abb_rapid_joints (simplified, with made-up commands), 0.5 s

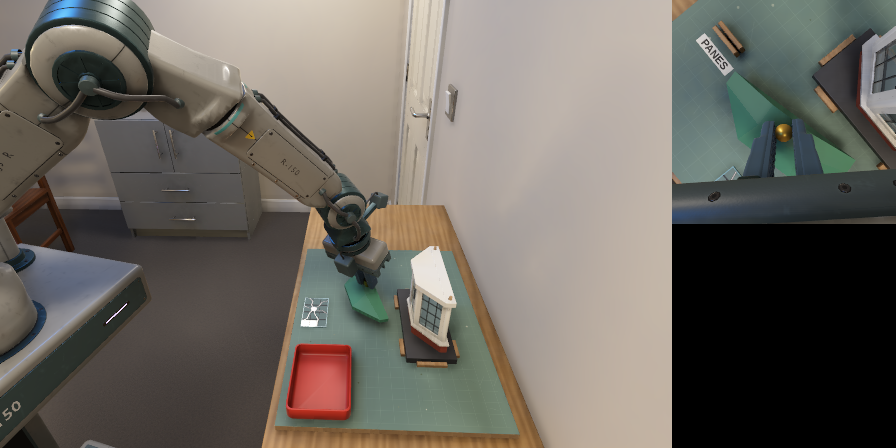R joints -9 48 28 96 -16 22 -30, 574 342 69, 15 35 -92, 93 -36 2, 15. Torso joints 587. Camera 687 -264 554, -24 83 -51, 96 27 -1
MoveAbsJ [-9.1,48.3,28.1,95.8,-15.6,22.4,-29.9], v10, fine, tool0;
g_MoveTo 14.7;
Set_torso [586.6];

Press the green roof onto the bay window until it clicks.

MoveAbsJ [-7.1,40.0,30.0,89.9,-11.4,34.4,-27.0], v300, fine, tool0;
g_MoveTo 0.0;
